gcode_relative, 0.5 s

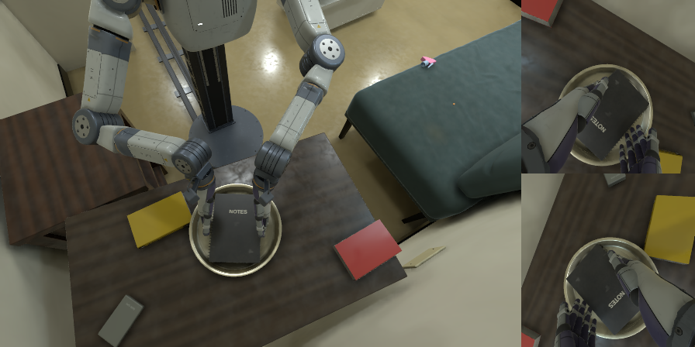R 619 -208 96, 58 56 -59, 2 -74 -67, 26, tips 56 104 74, 26 141 100, 4 149 106, -17 140 102, -39 121 87. L 628 -191 96, -18 -78 -59, -65 -36 67, 26, tips 56 -104 74, 26 -141 100, 5 -148 108, -18 -139 103, -40 -122 85. Camera 793 -232 790, -34 21 -92, 47 88 3

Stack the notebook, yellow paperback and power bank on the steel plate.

T1 G91 G1 X-2.8 Y-4.2 Z32.4 A0.0 B0.0 C0.0 S27.7
T1 M100 (middle) 1.0 4.4 -4.4
T1 M100 (ring) 0.6 1.6 -1.3
T2 G91 G1 X2.1 Y4.1 Z32.3 A0.0 B0.0 C0.0 S25.6
T2 M100 (index) -0.7 1.8 1.6
T2 M100 (middle) -0.3 -4.6 -4.8
T2 M100 (ring) -0.2 -7.7 -6.4
